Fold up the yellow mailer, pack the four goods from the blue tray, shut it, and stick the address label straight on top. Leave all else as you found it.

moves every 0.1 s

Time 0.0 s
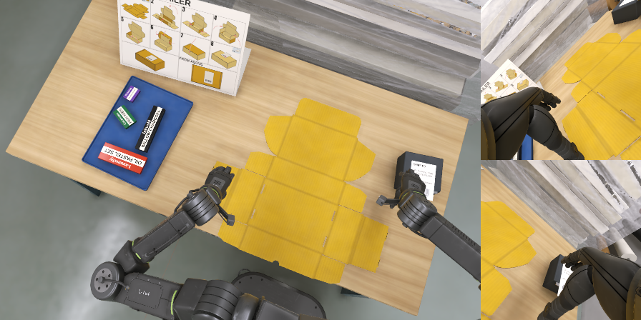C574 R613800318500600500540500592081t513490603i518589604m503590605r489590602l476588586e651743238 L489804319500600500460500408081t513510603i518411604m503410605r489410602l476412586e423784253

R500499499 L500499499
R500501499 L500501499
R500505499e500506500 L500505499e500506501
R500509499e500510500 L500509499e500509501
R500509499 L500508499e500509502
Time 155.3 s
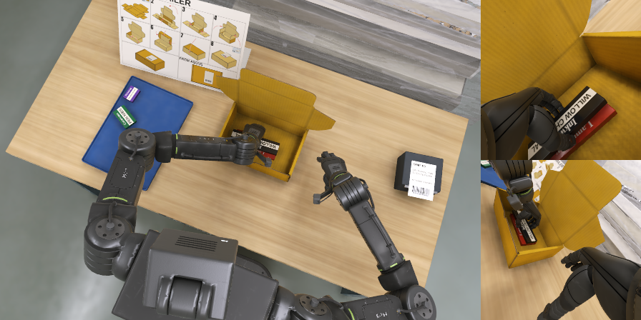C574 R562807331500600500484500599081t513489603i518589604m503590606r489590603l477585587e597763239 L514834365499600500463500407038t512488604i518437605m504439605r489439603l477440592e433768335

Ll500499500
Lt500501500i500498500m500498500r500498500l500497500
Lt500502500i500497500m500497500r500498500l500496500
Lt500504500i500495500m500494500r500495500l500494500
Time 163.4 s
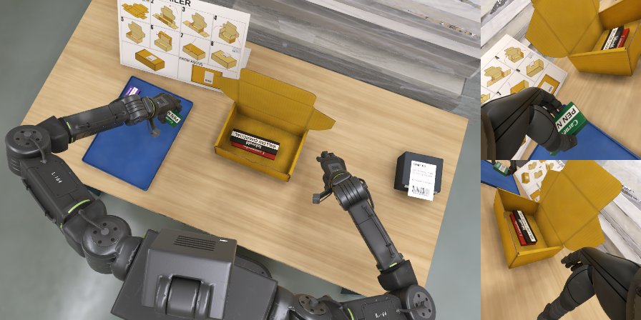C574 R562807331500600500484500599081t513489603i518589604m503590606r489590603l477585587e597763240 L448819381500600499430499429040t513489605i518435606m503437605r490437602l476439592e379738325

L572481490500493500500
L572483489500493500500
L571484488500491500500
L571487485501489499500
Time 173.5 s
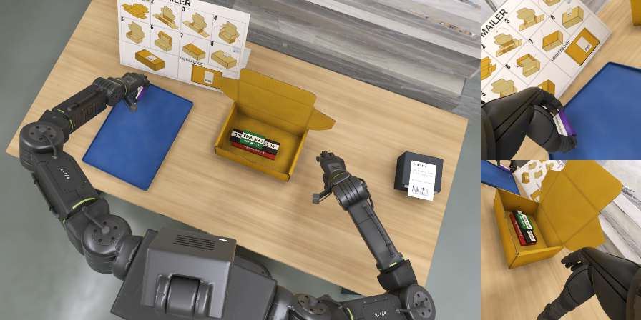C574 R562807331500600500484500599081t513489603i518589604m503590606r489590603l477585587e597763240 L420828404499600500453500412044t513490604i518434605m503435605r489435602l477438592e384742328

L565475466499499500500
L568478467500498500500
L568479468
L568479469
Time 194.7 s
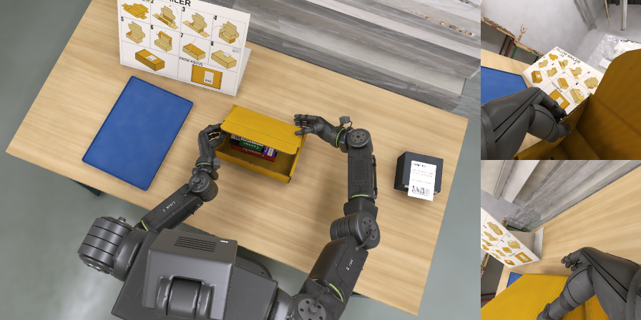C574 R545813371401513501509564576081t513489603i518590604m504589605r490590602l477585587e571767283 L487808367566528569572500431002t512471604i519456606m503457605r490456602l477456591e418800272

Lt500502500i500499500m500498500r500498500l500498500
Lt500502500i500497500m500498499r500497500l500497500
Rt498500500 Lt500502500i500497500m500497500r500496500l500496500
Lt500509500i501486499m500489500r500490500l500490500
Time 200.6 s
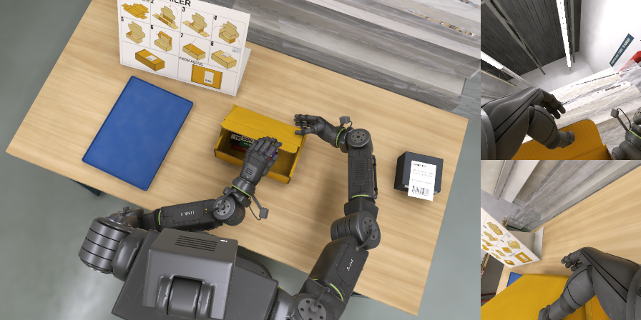C574 R545813371401513501509564576081t513494603i518590604m504589605r490590602l476587586e571767283 L524774338561545565494584447030t512482605i518439605m503440606r490439602l477436592e424799290

R499499497 L502514511t500495500i500505500m500506500r500504500l500504500
R498498497499501500500t498500500 L501510508t500495500i500505500m500506500r500504500l500504500
Li500505500m500506500r499504500l500504500
R498498497 Lt500496500i500505500m500506500r499504500l500505500
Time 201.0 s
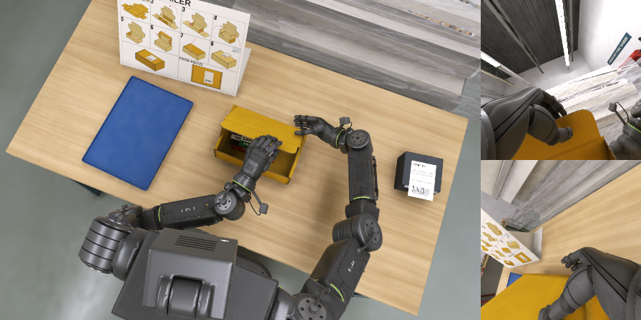C574 R545813371401513502510565575081t513494603i518590604m504589605r490590602l476587586e572768281 L525777342562547564493584446017t513476605i518445605m503447606r490444602l477441592e424798291

Lt500495500i500505500m500506500r500504500l500505500
Lt500495500i500505500m500506500r500504500l500506500
Lt500495500i500505500m500506499r500504500l500506500
Lt500495500i500506500m500506499r500504500l500506500
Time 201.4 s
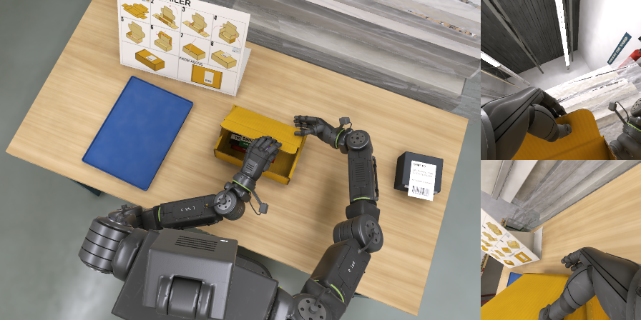C574 R545813370401513502510565575081t513494603i518590604m504589605r490590602l476587586e573768281 L525777342562547564493584446006t513471605i518451606m503454606r489448602l476448592e424798292

Lt500495500i500506500m500501499r500504500l501506500
Lt500498500i500506500r500504500l501506500
Lt501490496i499504498m501504498r500509500l501502499
L500500499t502480491i499508495m501507497r500509500l501503499
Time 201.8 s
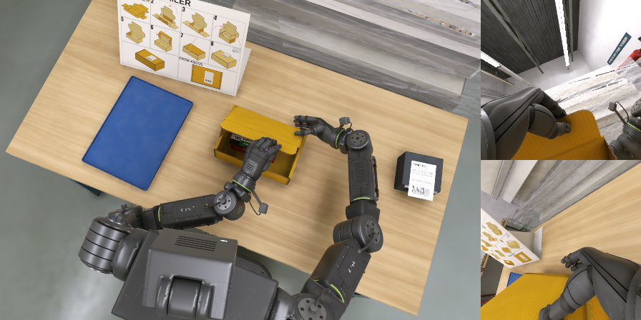C574 R545813370401513502510565575081t513495603i518590604m504589605r490590602l476587586e573768281 L525777342562547563493584446001t513469605i518456606m503455605r489454602l476452593e424798292

Lt503472486i499511494m501508497l501503499
L500499499500500500500t503474487r501505498l500502499
Lm500508496r502507497l501503499
R498499499
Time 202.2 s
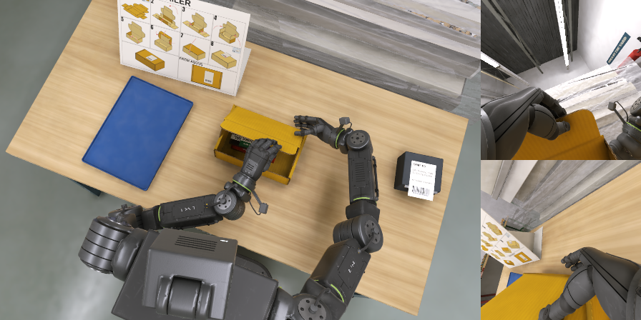C574 R545813370401513502510565575081t513494603i518590604m504589605r490590602l476587586e573768281 L525778342561547563492584446000t513467604i519457605m503457605r489456603l476452592e424798292

hold
hold
hold
L498503496504501499500
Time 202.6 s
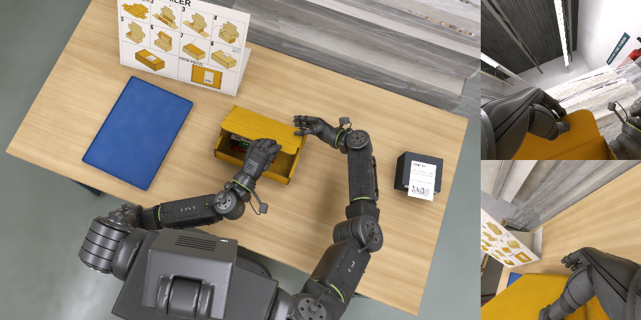C574 R544813371401513502510565575081t513494603i518590604m504589605r490590602l476587586e573768281 L525777342562547563492584446000t513468604i519457605m502457605r489456603l476453592e424798292

L496508492509502499500
Rt499500500 L495514489514504499500
Rt500498500 L494519487518504500500r502507496
Rt501496500 L495524487520505501500
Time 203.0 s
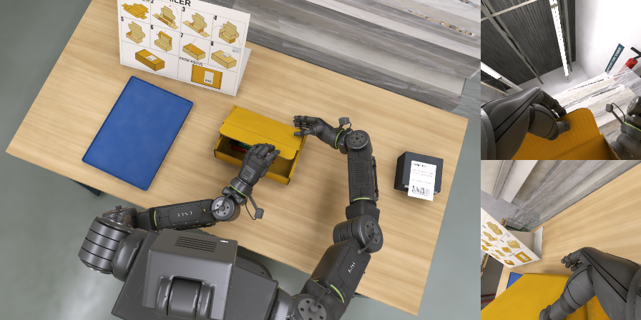C574 R544812370401513502510565575081t512493603i518590604m504589605r490590602l476587586e573768281 L524781338564536568490591460000t513467604i519456605m502457605r490457603l477454592e420798291

L496527489521504501500
Rt500497500 L497529493522503502500
Rt500499500 L499530496522502502500t502477489i497513494m502508496r500505497l499500500
R500500500 L501530500521501502500l500501500
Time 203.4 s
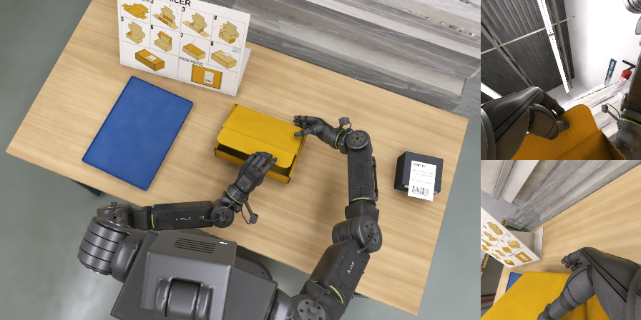C574 R544812370401513502510564576081t513489603i518590604m504589605r490590602l478589585e572768281 L522788335566521573488598483000t514464603i516454605m502456605r489457602l477455591e416796293

L502529503520500502500t501479490i499515493m502509495
L503527506518500502500t502480490i503514494m502509496r501503499
Rl497496503 L505525508517499502500
L506523510515498502500
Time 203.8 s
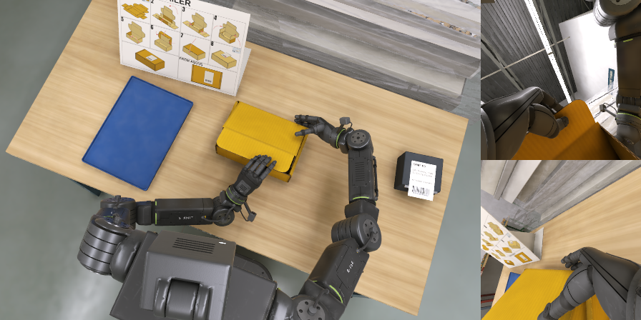C574 R545812371401514502510563577081t513489603i518590604m504589605r490591602l479593582e572767282 L522795336565506576486599504000t516459601i520450607m502454607r489455603l477455592e418795298

L507520511513497502500
Rr499499501l496491506
Rl496490507 L506509508
Rl495490506 Lt500480489i496516493m502511494l500501500
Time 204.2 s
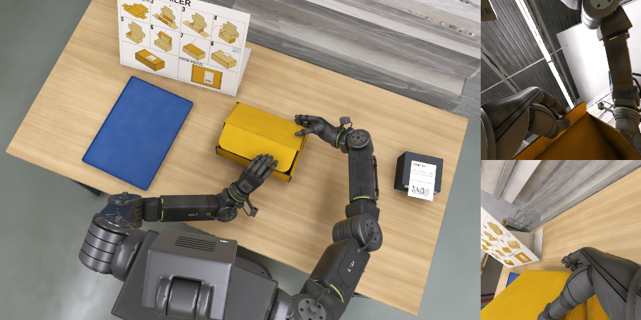C574 R545812371401514502510564576081t513489603i518590604m504589605r490590602l478590584e572768282 L523799338563499577485598513000t516464603i520452606m502453607r489455603l477455592e422795300

Rl494492505 Lt501478488i496514494m502510495
hold
hold
Rl496493504
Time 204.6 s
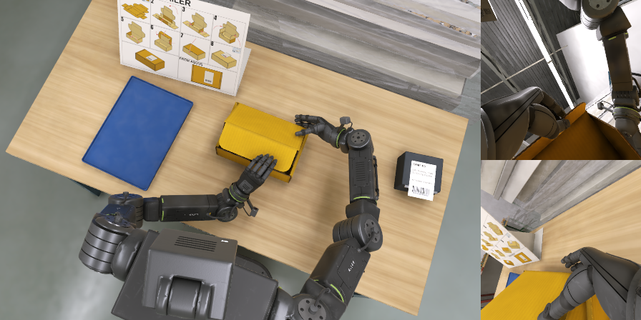C574 R545812371401514502510564576081t513490603i518590604m504589605r489590602l476588586e572768282 L523799338563499577485598514000t515464603i517452606m502452607r489455603l477456592e422795300

L502501502498501498500t501487494i500508497m501506497r500503499
L503501501495503493500t500499500i500501500m500501500r500501500
L505502501491505490500t500501500i500499500m500499500r500499500l500499500
Rl496494503 L506504501488506491500t500501500i500499500m500499500r501499500l500498500
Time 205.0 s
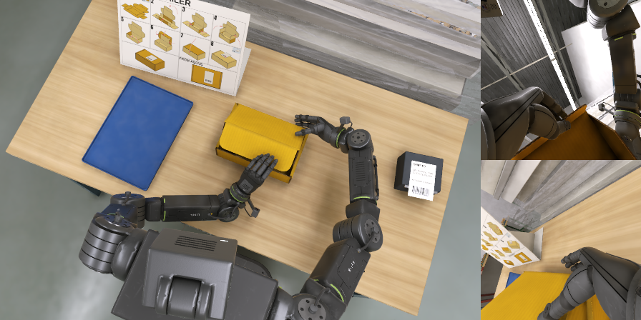C574 R545812371401514502510564576081t513490603i518590604m504589605r489590602l476587587e573768282 L524800338566498575492599509004t515467604i517451606m502450607r488452604l477456592e423796300

L506505502486505495500t501501499i500498499m500499499r501499499l500497500
Rl496496502 L504507503483503501500t501501499i500497499m500498499r501499499
Rl496495502 L503508504482502506500t500507500i500493500m500492499r500493498l499488500
L503508505483501510500t500515500i500488500m501487498r500486499l500483500
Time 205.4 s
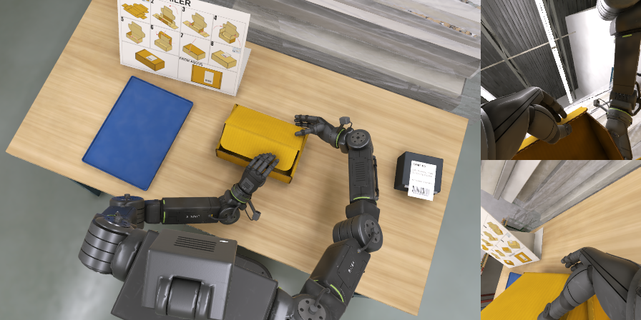C574 R545812371401514502510564576081t513489603i518590604m504589605r489590602l475585587e573768282 L525802338568511573491599492016t514473604i517446605m502443606r489443603l477448592e423796298

L502508506484501512500t499522499i501485500m502485497r500483497l500481500
L501507506484500514500t499516500m502486497r501487497l500486500
L500506505483500515500t499507500m502491498r501492498
Rl497497501 L500505505483500515500t499500501m502496499r501497499
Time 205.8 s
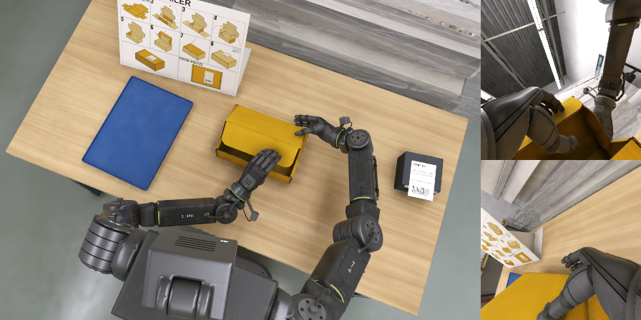C574 R545812371401514502510564576081t514489603i518590604m504589605r489590602l475584587e573768281 L525805340564534569477594475048t513490604i518433605m504426603r490425600l477431592e419796296

L500503505484501515500m501500500r501499500
L500503504485501513500m501502501r500500501
Rt498500500l498498501 L500502504487501512500m499506502r500502501
Rl498499500 L500502503489501510500r499504502
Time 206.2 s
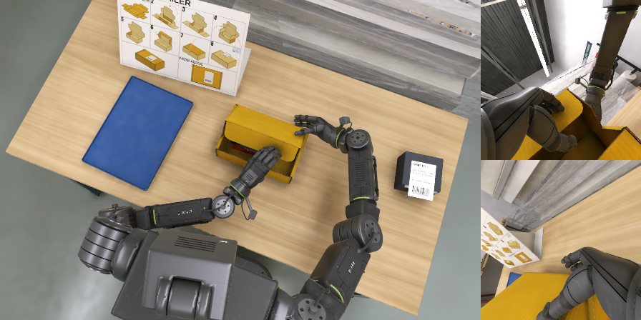C574 R545812371401513502510564576081t514489603i518590604m504589605r489590602l475585587e573768281 L525806341558553562464585462046t513489605i518433605m504429604r491423600l477430592e417797292

Rl498497501 L500502502491501508500m499505501r499506502
Rt497500500 Lr499507502
Rl498495503 L500501501496500503500r499507502
Rl498495502 Lr499508502
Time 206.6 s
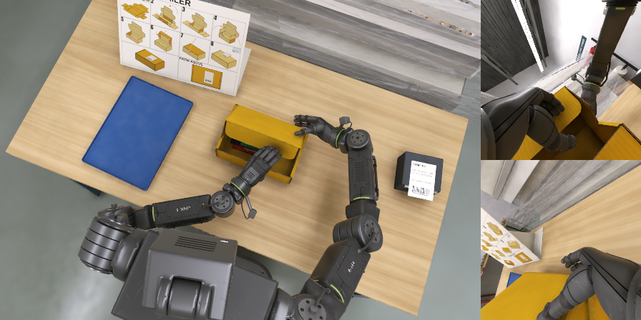C574 R545812371401513502510564576081t513489603i518590604m504589605r489590602l475584587e572768281 L525807341555559558459581457044t513489605i518433605m504433605r490430602l477430592e417797292

Rl498493503 Lr499507502
Rl499492503 Lr499505501
hold
R499500497503501499500t498500500l499492503 L498504496498500502500r499500500
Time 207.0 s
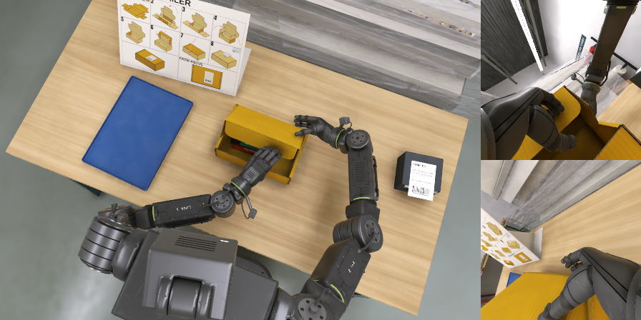C574 R545813371401513502510564576081t512489603i518590604m504589605r489590602l475581589e573768281 L525807341555560558459580457044t513489605i518433605m504433605r490437603l477430592e417797292

R500501495509501497500l500492503e507505487 L496512489494500505500r499498500
R500502493514502495500l500492502e510509482 L495518484492500507500r499497500
R499503491516501494500l500494502e509511481 L495520484491500508500r499497500
R498503491516501494500 L495519487492500508500r500497500
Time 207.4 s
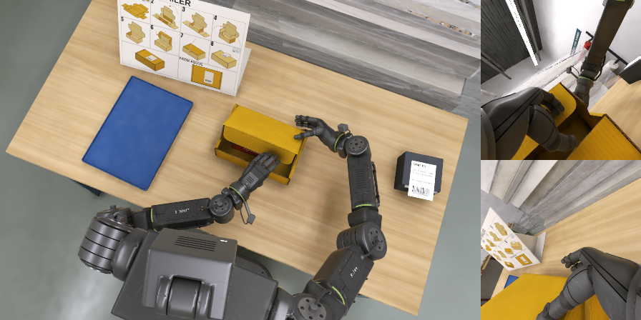C574 R545813369402518506515553584081t514489603i518590604m504589605r489590602l475575591e575770277 L524812336551568553454574451044t513489605i518433605m504433605r489435602l477430592e416797291

R498504492515500495500t496501500l501497501 L496518490491500508500r500496500
R498505493515500495500l501498500 L496517491491500509500
R497505493515500495500l501500499 L496515492490500509500r500496500
R497505493515500494500t493502500l501499500 L497513492491500509500
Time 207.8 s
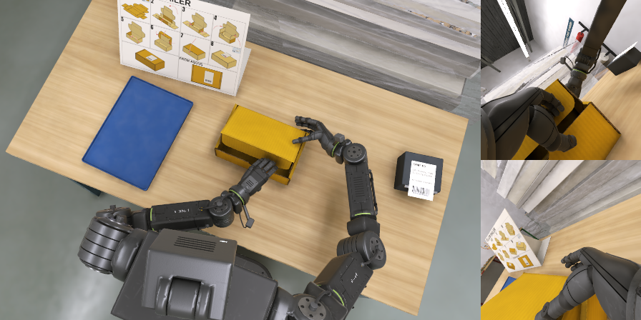C574 R544815368403522509517538591081t516489603i518590604m504589605r489590602l476574591e576774272 L522817333544577546447564444044t513489605i518433605m504433605r489434602l477430592e415797291

R497506493515500494500l503500500 L497511493492500508500r501496501
R497506493514500494500t491502500l502509498 L497505491493500507500
R497507494514500494500t490502500l500511496 L495498489494500506500
R497506494513500495500t488501499 L496488490494500506500r500495500
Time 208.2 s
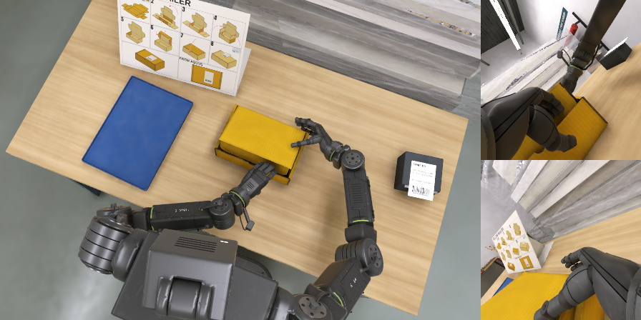C574 R544816366404526512519523596081t518490604i518590604m504589605r489590602l478583588e575777268 L521819330538583540443555439044t513489605i518433605m504433605r490433603l477431592e415797292

R497505495512500495500t487501499l498506497 L497479494494500506500
R498505496509501496500t487501499 L501477503493500506500
R499504497507500497500t487500499 L505481512493501506500r499497500
L507492517493500507500r499497500
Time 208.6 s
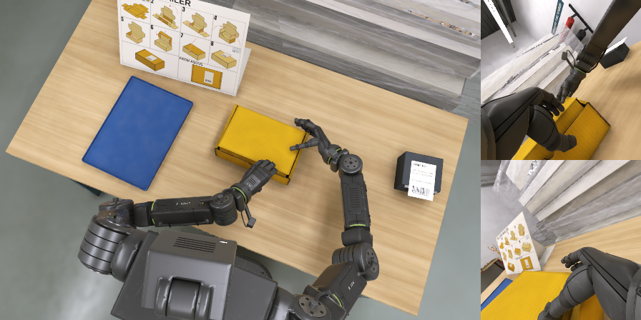C574 R543817365405529515520514597081t512490603i518590604m504589605r489590602l476588586e574780266 L521813331532588534440547435044t513489605i518433605m504433605r490429602l477430592e417796296

R499501499 L507505517493500507500r499501500
L504513512494500506500r500503500
R499500498501500500500 L502516505494500505500
L500515501495500504500
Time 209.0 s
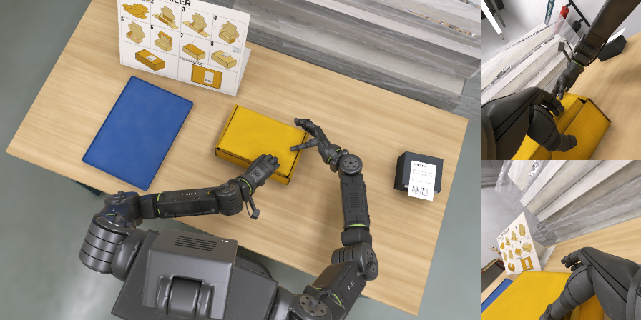C574 R543818365405529515520513597081t509490603i518590604m504589605r489590602l476588586e573780265 L523817335526592528437538432044t513489605i518433605m504433605r489431602l477430592e421795300

Rt494500499 L500513500496500504500
Rt497499499 L500510500e502499505
Rt500499500 L500508500
Rt505499500 L499506499m499499501
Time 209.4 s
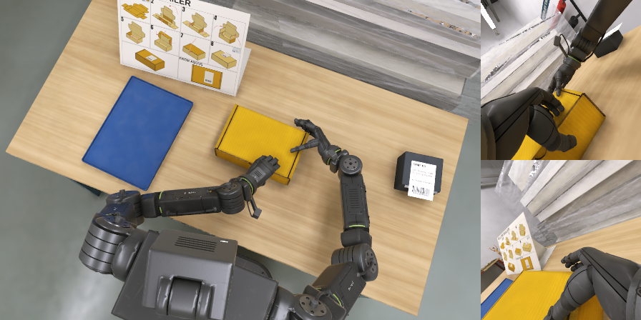C574 R543818365405529516520512597081t505489602i518590604m504589605r489590602l476588586e573781265 L523820335524594525436535432044t513489605i518433605m504433605r489431602l477430592e422795301

Rt507500501 L499504499
Rt506500501
hold
hold
Rt501500500
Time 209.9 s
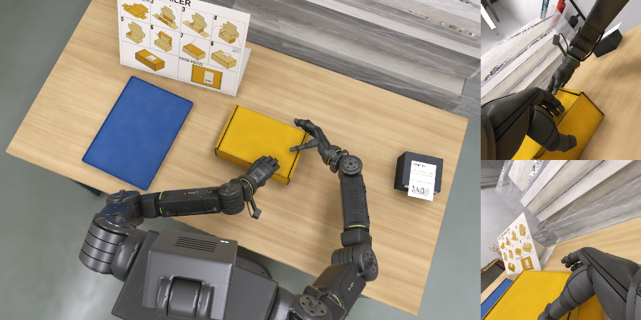C574 R543818365405529516520512597081t513490603i518590604m504589605r489590602l476588586e573781265 L523821334523594525436535432044t513489605i518433605m503432605r489431602l477430592e422795301

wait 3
R500499500 L499499500
R500498500e505502500 Le501505503
Re508506498 Le501510504
Re512511496 Le502515506
Re512514495 Le503518507
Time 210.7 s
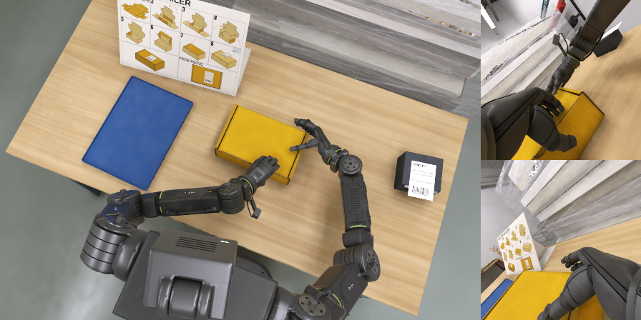C574 R543818365405529516520512597081t513490603i518590604m504589605r489590602l476588586e575782264 L523821335523594525436534432044t513489605i518433605m503432606r489431602l477430592e422797302

Re513515495 Le504521508
R499499499e513516496 Lm501500500e504522508
Re513516496 Le505522508
R499499499e511514497 Le505521507
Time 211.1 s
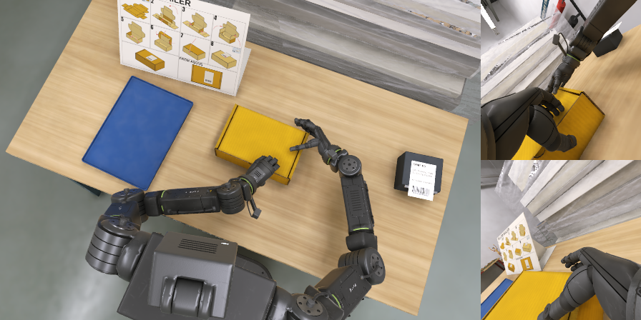C574 R543818365406529516520512597081t513490603i518590604m504589605r489590602l476588586e579787263 L523821335523594525436534432044t513489605i518433605m504432606r489431602l477430592e423804304

Re510513498 L500500499e505518507
R499500499e507510499 Lm500501500e504514506
Re504507500
L499500499
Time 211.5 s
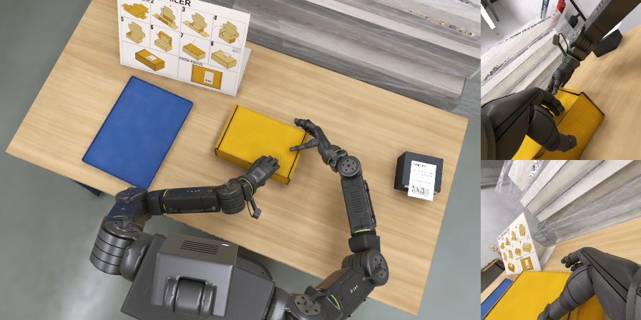C574 R543818365405529516520512597081t513490603i518590604m504589605r489590602l476588586e582791262 L523821335523594525436534432044t513489605i518433605m504432605r489431602l477430592e424809306

hold
hold
R511479499501500499500t500504501i500499500m500499500r500499500l500499501 L491480501500502501500t500499500i500501500m499502500r500501500l500501500
R523462497501501498500t500511501i500493501m500493500r500494500l501495503 L483462504499506502500t500495500i500505500m500505500r500505500l500504500
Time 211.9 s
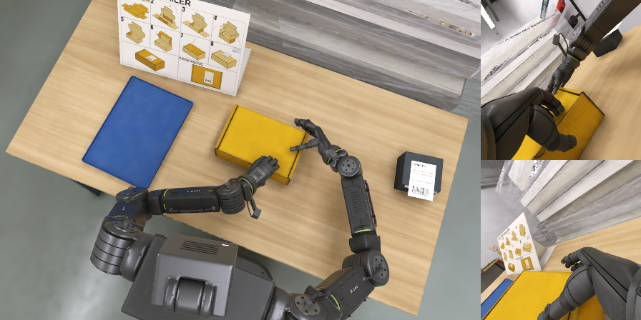C574 R544817365405529516520512597081t513490603i518589604m504589605r489590602l476588586e583791262 L522820335523594525435534432044t513489605i518433605m504433605r489432602l477431592e424809307

R535459488504504493500t500516501i500488501m500488500r500489500l501491504 L480460514499512504500m500505500l500504500
R540472476507506487500t500513500i500486501m500488500r500489500l500491504 L481473523499518506500t500495500i500505500m500505500r500505500l500504500
R541485467510508483500t500512500i500488500m500488500r500489500l500492503 L483487532499523507500t500495500i500505500m500505500r500505500l500505500
R541494463512509480500t500506500i500488500m500488500r500489500l500492502 L484493535498525507500t500495500i500504500m500505500r500506500
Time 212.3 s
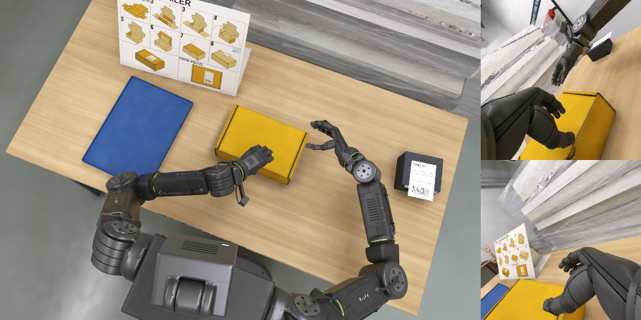C574 R556807360410538523526503596055t513507604i518574605m504575605r489577603l477578590e592784253 L516810341522596520423529443032t513483605i518439605m503439605r489438602l477436592e418802317

R540498461512509480500t500506500i500490500m500489500r500489500l500491501e521484450 L484496537498525507500t500495500i500504500m500506500r500506500l500505500
R539500461512509480500t500505500i500495500m500495500r500496500l500493501 L484496538498525507500t500495500i500504500m500506500r500506500l500505500
R539501461512509480500t500501500i500499500m499500500r500495500l500494500 L484496538498525507500t500495500i500504500m500506500r500506500l500505500
R539501461512509480500t500508499i500497499m500499499 L485496538498524507500t500495500i500504500m500506500r500506500l500505500
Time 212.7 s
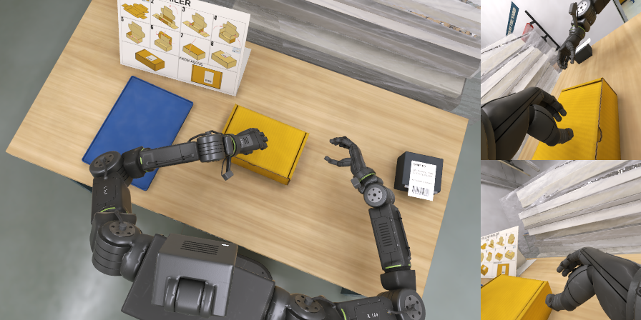C574 R570807348424553538535484592040t513513605i518565605m504566605r489568603l477568592e598779236 L512809353518598513408521467020t513477605i518444605m503446606r489445603l477442592e411789327

R539501461512510480500t500501500i500499500m500498500r500498500l500498500 L485496537497524507500t500495500i500504500m500506500r500506500l500505500
R538502461511510480500t500505500i500496500r500499500 L485497537498525508500t500495500i500505500m500506500r500506500l500506500
R538502461511510480500t500498500i500501500 L485497537498525508500t500495500i500505500m500506500r500506500l500506500
R538502462512509479500i500501500 L485497537498525507500t500494500i500505500m500506500r500506500l500506500
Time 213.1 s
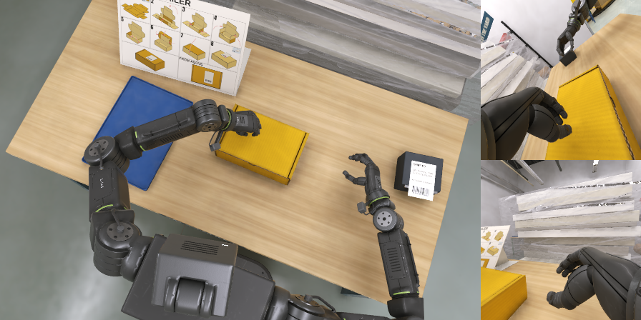C574 R583808336442562553539464585034t513517604i518562605m504565605r489565603l477566592e599776220 L507809365511599506401512493008t513472605i518449605m503453606r489453603l477449592e411780334

R538503462512509479500 L486496536498525507500t500494500i500505500m500505500r500505499l500506500
R539504462512510480500 L486497536498525507500t500494499i500505500l500506500e528478519
R541505462512510480500 L486497536498526508500t500495499i500505500m500502499e532472520
R543507463512511480500 L487497534499524507500i500502500r500501500e532467520
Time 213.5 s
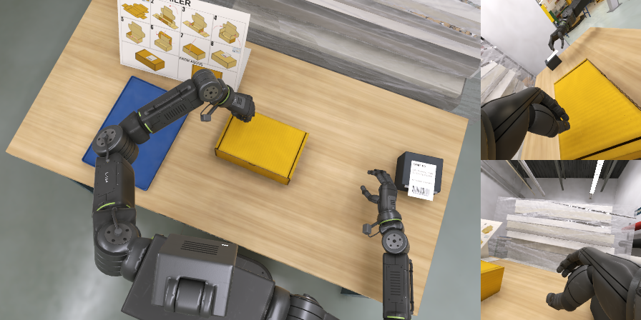C574 R596809325463565566536444575037t513514604i518564605m504565605r489565603l477566592e589785207 L502808377504600501402504520000t513465604i518455606m503458606r489457602l477456592e419773340

R544509466512511479500 L490497524499518505500t501489496i500505497m500503498
R544512468511511479500e450546499 L493497514t502480491i499510495m500505497
R544515472511510480500e453543512 Lt502480490i499510495m501506497
R545517476512510480500e459539524 L498499501t501490496i499506498m501503499
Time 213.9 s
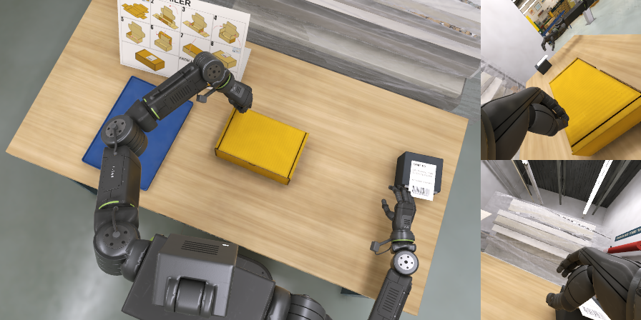C574 R612812315486562577529428563037t513514604i518564605m504565605r489565603l477566592e574799204 L500807383500600500406500535000t512460603i518455605m503459605r489458602l477457592e425767343

R546519480512510480500 Lt501501500i500501500m500501500
R546520482512510480500 Lt500501500m499501500
R547521484512510480500
R544520485512510481500
